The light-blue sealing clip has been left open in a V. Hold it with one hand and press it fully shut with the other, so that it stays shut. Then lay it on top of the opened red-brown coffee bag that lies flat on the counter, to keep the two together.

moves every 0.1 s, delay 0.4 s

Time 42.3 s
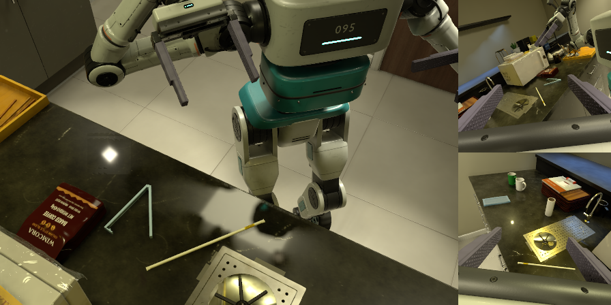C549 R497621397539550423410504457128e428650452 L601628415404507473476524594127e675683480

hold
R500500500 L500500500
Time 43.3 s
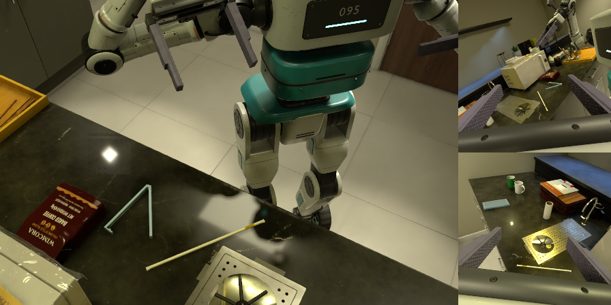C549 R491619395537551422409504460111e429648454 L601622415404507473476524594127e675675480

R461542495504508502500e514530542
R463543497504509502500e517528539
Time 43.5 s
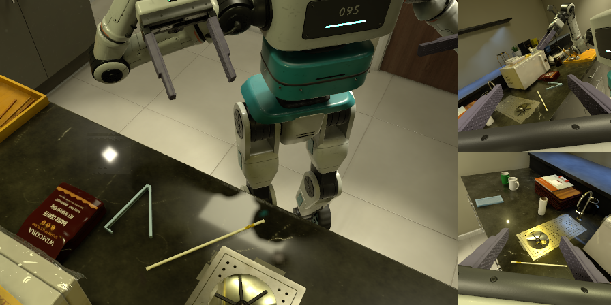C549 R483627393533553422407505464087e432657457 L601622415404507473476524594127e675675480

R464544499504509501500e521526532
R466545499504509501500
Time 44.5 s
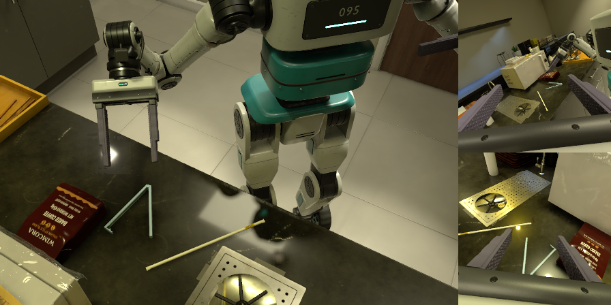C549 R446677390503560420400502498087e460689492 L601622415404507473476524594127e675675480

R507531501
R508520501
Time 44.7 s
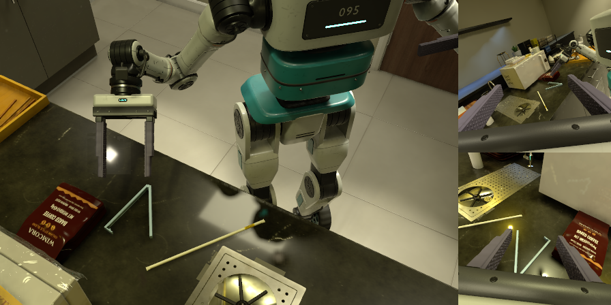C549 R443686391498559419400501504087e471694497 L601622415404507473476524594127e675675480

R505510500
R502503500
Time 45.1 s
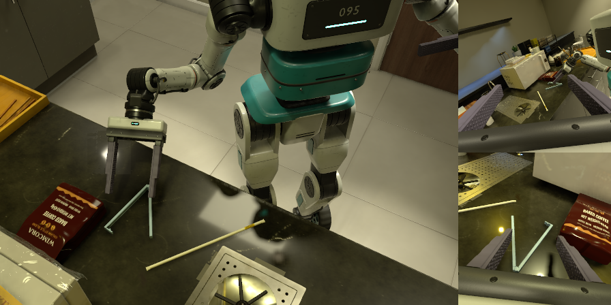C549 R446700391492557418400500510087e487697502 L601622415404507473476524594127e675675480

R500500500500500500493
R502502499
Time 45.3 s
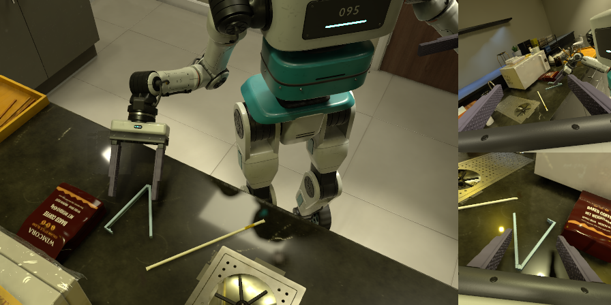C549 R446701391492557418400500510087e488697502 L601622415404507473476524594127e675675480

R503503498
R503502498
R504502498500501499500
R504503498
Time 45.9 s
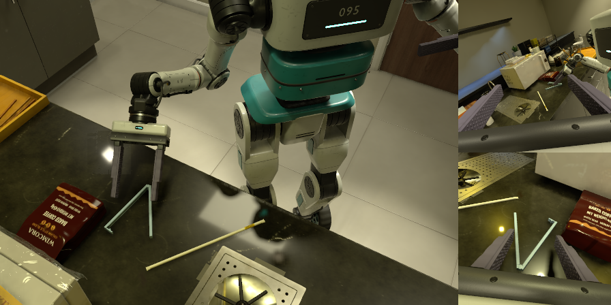C549 R447701390492557418400500510080e489697502 L601622415404507473476524594127e675675480

R504502498
R504503498
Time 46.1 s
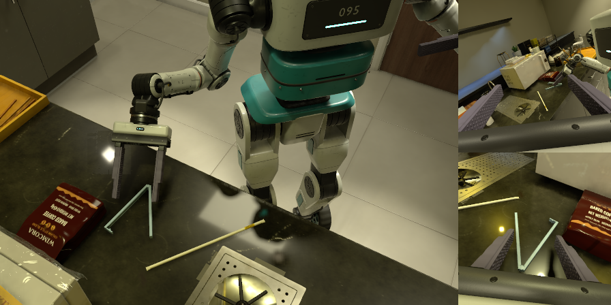C549 R448702390491557418401500511080e490698501 L601622415404507473476524594127e675675480

R503503499500500500494
R501504500
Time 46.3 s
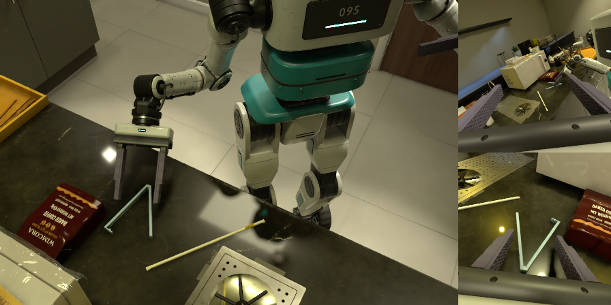C549 R448703390491557418401500511080e491698501 L601622415404507473476524594127e675675480

R500506500
R500506500
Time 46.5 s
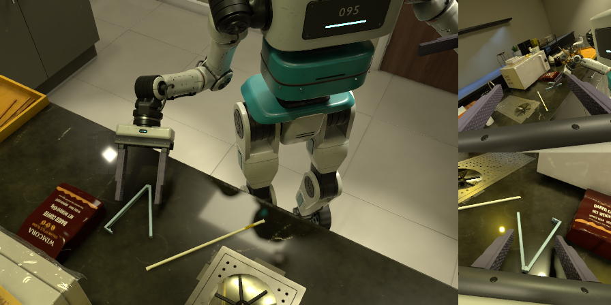C549 R449703389491557418401500511080e491698501 L601622415404507473476524594127e675675480

R500506500
R500506500
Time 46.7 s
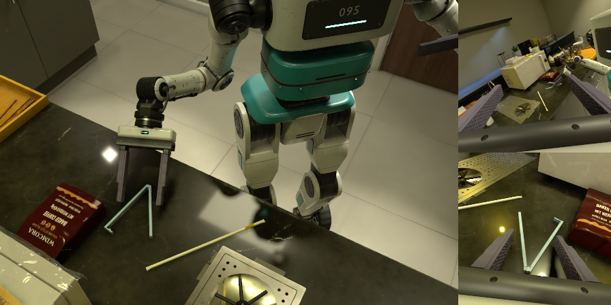C549 R450704389491557418401500511077e492698501 L601622415404507473476524594127e675675480

R500500500
hold
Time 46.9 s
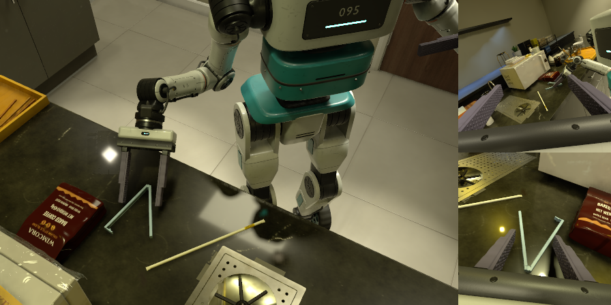C549 R450705389491557418401500511074e493698502 L601622415404507473476524594127e675675480

hold
hold
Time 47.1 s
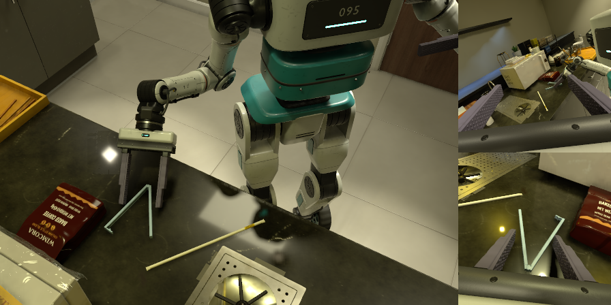C549 R450706389491557418401500511074e493698502 L601622415404507473476524594127e675675480

hold
hold
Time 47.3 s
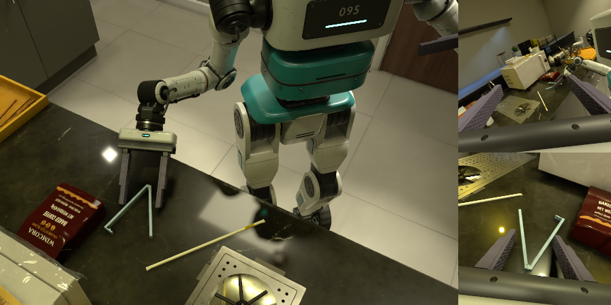C549 R450706389491557418401500511074e493698502 L601622415404507473476524594127e675675480

R500499500500500500488
R500499500500500500484
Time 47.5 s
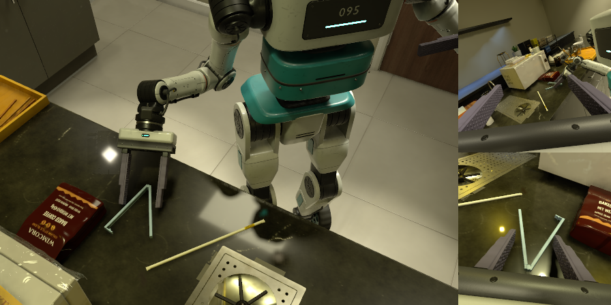C549 R450706389491557418401500511074e493698502 L601622415404507473476524594127e675675480

R500499501
R501499501500500500480
R501500501
R501500501500500500496
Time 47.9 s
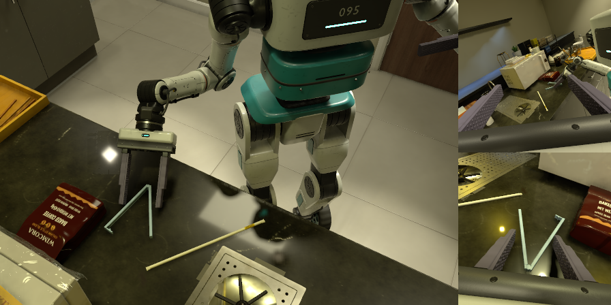C549 R450706389491557418401500511074e493698502 L601622415404507473476524594127e675675480

R501500502
R501500502500500500494
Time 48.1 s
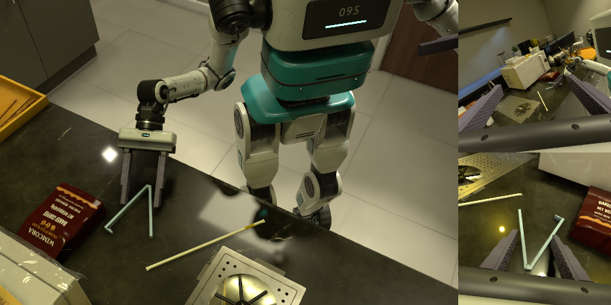C549 R450705389491557418401500511054e493698502 L601622415404507473476524594127e675675480

R501500501
R501500501500500500494
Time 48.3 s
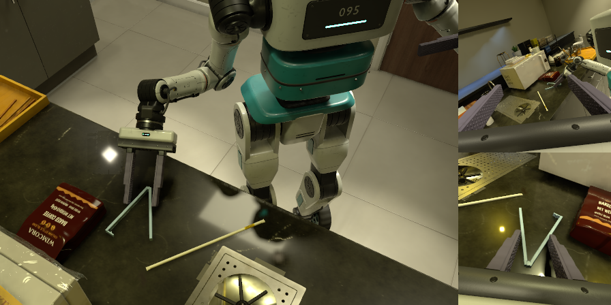C549 R450705390491557418401500511050e493698502 L601622415404507473476524594127e675675480

R501500501e498498504
R502500501500500500491e496496507
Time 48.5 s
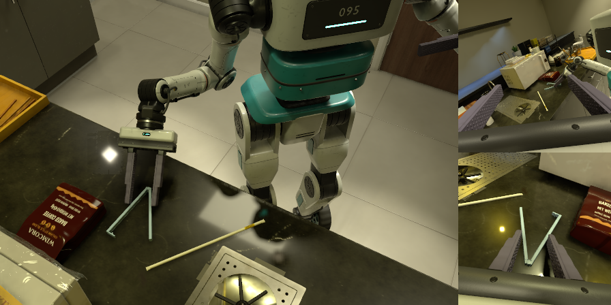C549 R450705390491557418401500511044e494697503 L601622415404507473476524594127e675675480

R502500501
R502500502500500500489
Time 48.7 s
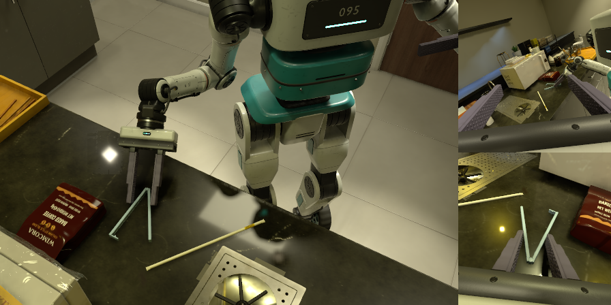C549 R450705390491557418401500511038e494697503 L601622415404507473476524594127e675675480

R502500502e499498505
R502500501e496496506
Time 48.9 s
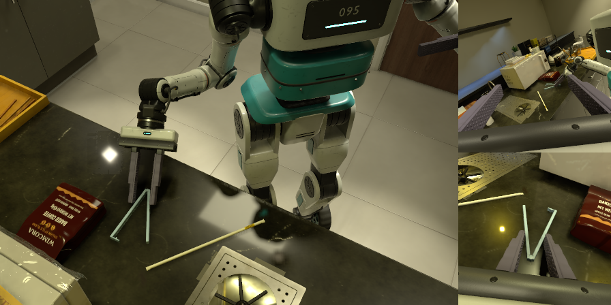C549 R451705390491557418401500511029e493697504 L601622415404507473476524594127e675675480

Re496497504
hold
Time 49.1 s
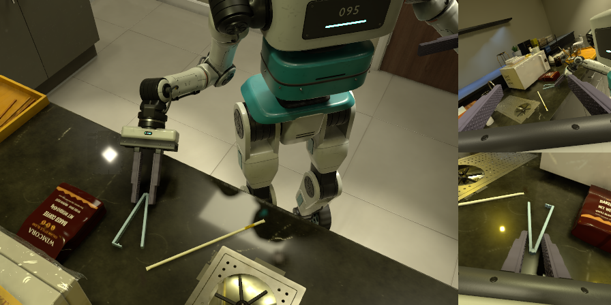C549 R451705391491557418401500511018e493696505 L601622415404507473476524594127e675675480

hold
R500500500500500500538
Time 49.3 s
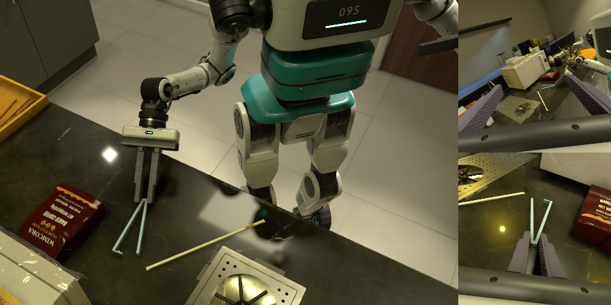C549 R452705391491557418401500511018e492696506 L601622415404507473476524594127e675675480

hold
hold
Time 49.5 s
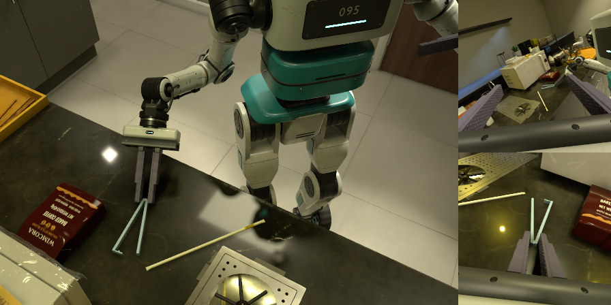C549 R452705391491557418401500511018e492695507 L601622415404507473476524594127e675675480

hold
hold
hold
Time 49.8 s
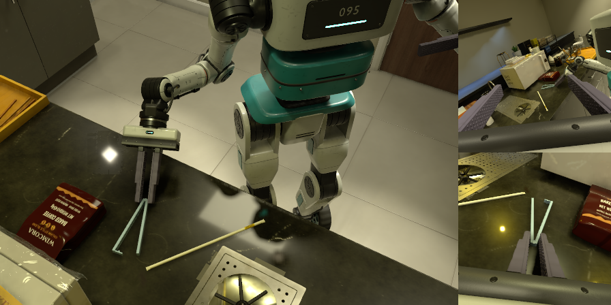C549 R452705391491557418401500511018e492695507 L601622415404507473476524594127e675675480

R500499495
R498498486
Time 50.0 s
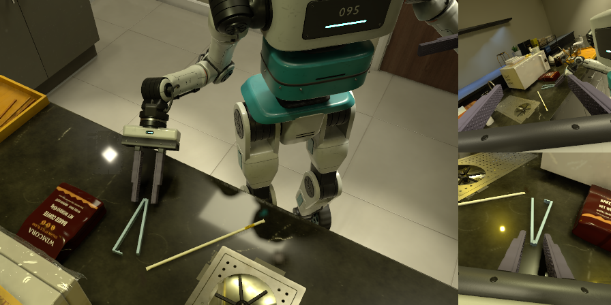C549 R452705391491557418401500511056e492695507 L601622415404507473476524594127e675675480

R497499480
R497500479
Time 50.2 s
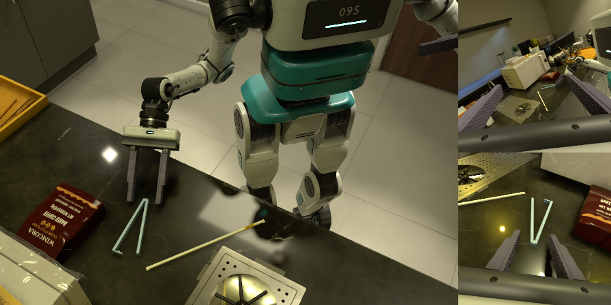C549 R452705391491557418401500511056e492695507 L601622415404507473476524594127e675675480

R498500483500500500488
R498501488
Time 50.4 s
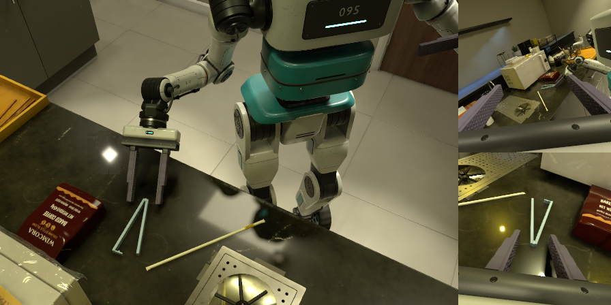C549 R452705388491557418401500511056e490696504 L601622415404507473476524594127e675675480

R499502494
hold
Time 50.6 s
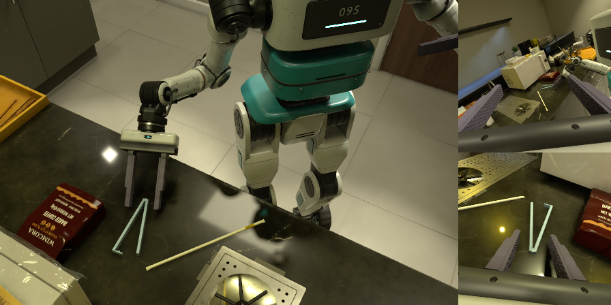C549 R451705384491557418401500511056e488698499 L601622415404507473476524594127e675675480

hold
hold
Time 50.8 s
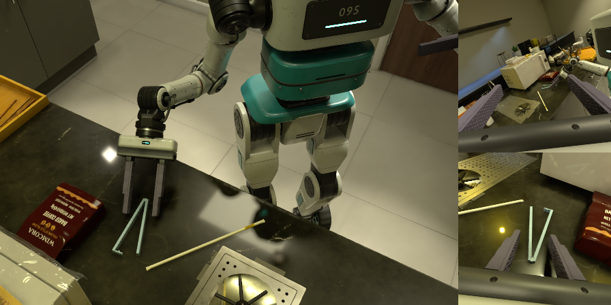C549 R450705381491557419401500511056e487699497 L601622415404507473476524594127e675675480

R500500500500500500496
hold
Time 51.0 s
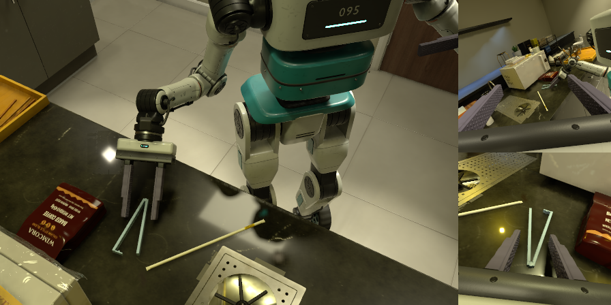C549 R450706380491557418401500511056e487699496 L601622415404507473476524594127e675675480

R500500500500500500496
R501500501
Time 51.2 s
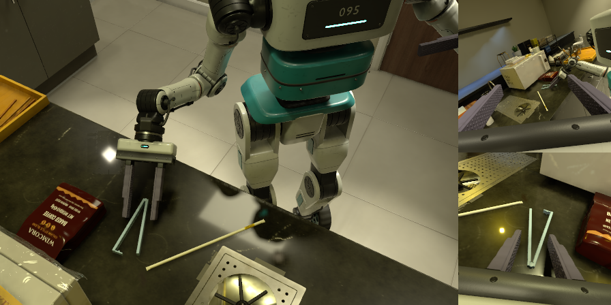C549 R450705380491557418401500511044e487699496 L601622415404507473476524594127e675675480

R501500501500500500496
hold
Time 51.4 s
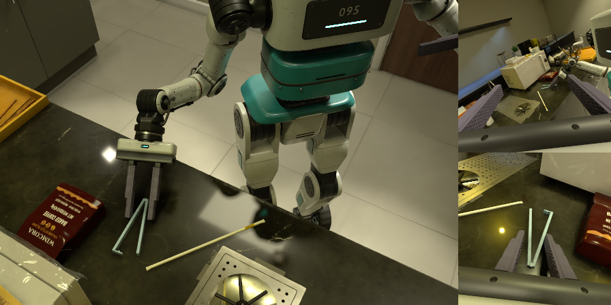C549 R450705380491557418401500511040e487699496 L601622415404507473476524594127e675675480

R501500500500500500496
R501500501
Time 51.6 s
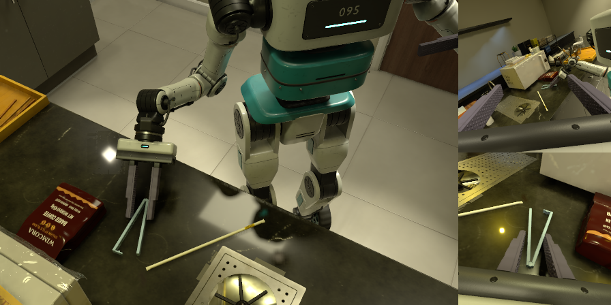C549 R451705380491557418401500511036e487699496 L601622415404507473476524594127e675675480

hold
hold
